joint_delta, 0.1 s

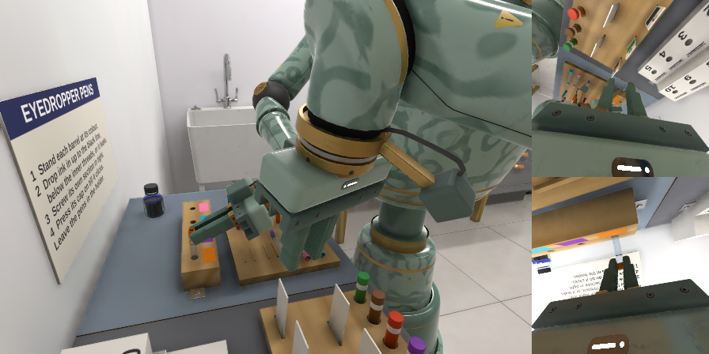R joints 49 -1 -101 82 14 -105 -44, 459 64 87, 91 -1 -42, 1 100 -1, 11. L joints 20 55 -23 126 106 -114 13, 353 262 177, 8 -25 -96, 94 34 -1, 22. Torso joints 450. Base. Camera 451 496 367, -23 -89 -39, -97 25 0

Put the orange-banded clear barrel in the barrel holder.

R499501500502500499501515
